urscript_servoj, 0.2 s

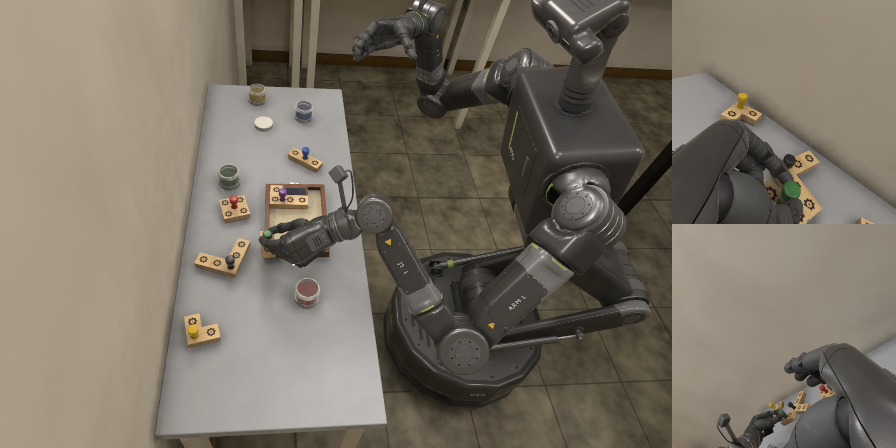R joints 38 36 18 134 -94 70 -98, 427 -174 300, 6 100 -6, 100 -6 3, 96, tips 15 -12 123, 21 106 124, 4 106 125, -13 107 122, -28 104 102. L joints 50 29 -30 112 4 -82 111, 648 193 90, 69 -45 -57, -55 -84 0, 5, tips 15 -32 124, 16 -60 125, 7 -45 63, -10 -43 56, -22 -42 51. Torso joints 155. Camera 586 764 851, -7 -63 -78, -100 -1 10
servoj([0.6668, 0.6288, 0.3107, 2.3418, -1.6433, 1.2146, -1.7126]) # right
rq_move(0) # right
set_thumb([0.015, -0.012, 0.123]) # right
set_index([0.021, 0.106, 0.124]) # right
set_middle([0.004, 0.106, 0.125]) # right
set_ring([-0.013, 0.107, 0.122]) # right
set_little([-0.028, 0.104, 0.102]) # right
servoj([0.8759, 0.5058, -0.5316, 1.9627, 0.0615, -1.4244, 1.9296]) # left
rq_move(241) # left
set_thumb([0.015, -0.032, 0.124]) # left
set_index([0.016, -0.060, 0.125]) # left
set_middle([0.007, -0.045, 0.063]) # left
set_ring([-0.010, -0.043, 0.056]) # left
set_little([-0.022, -0.042, 0.051]) # left
set_torso([0.155])

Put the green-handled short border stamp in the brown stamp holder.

servoj([0.6691, 0.6297, 0.3109, 2.3418, -1.6426, 1.2150, -1.7107]) # right
servoj([0.9050, 0.4071, -0.6152, 1.9607, 0.0001, -1.4638, 1.9430]) # left
rq_move(255) # left
set_thumb([0.018, -0.044, 0.120]) # left
set_index([0.018, -0.048, 0.121]) # left
set_little([-0.021, -0.041, 0.051]) # left
